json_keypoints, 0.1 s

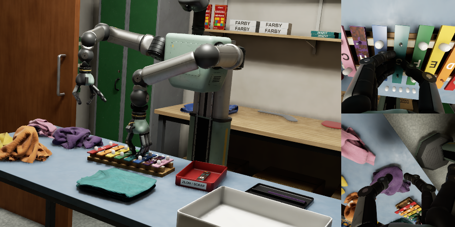R 448 -383 985, 0 0 -100, -90 43 0, 24, tips 0 -22 145, 23 102 129, 0 20 147, -23 102 129. L 542 126 861, -1 2 -100, 26 -97 -2, 11, tips 0 14 143, 23 -14 145, 0 -14 146, -23 -14 146. Base. Camera 1764 1395 1380, -73 -66 -19, -68 73 8
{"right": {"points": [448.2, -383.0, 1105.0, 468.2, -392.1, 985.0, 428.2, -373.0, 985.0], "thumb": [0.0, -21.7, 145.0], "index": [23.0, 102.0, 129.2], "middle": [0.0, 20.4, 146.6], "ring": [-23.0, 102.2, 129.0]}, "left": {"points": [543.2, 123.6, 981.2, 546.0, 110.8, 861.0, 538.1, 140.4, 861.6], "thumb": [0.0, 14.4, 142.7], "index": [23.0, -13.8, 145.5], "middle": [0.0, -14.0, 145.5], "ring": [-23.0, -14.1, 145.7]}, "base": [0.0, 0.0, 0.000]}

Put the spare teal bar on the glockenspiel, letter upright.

{"right": {"points": [448.0, -382.9, 1105.2, 468.1, -392.0, 985.2, 428.0, -372.9, 985.2], "thumb": [0.0, -22.3, 144.6], "index": [23.0, 102.0, 129.1], "middle": [0.0, 21.3, 147.1], "ring": [-23.0, 102.2, 128.9]}, "left": {"points": [542.8, 123.7, 982.4, 548.5, 100.0, 861.9, 534.7, 151.4, 862.9], "thumb": [0.0, 27.5, 144.8], "index": [23.0, -25.3, 146.8], "middle": [0.0, -25.0, 146.5], "ring": [-23.0, -25.2, 146.7]}}
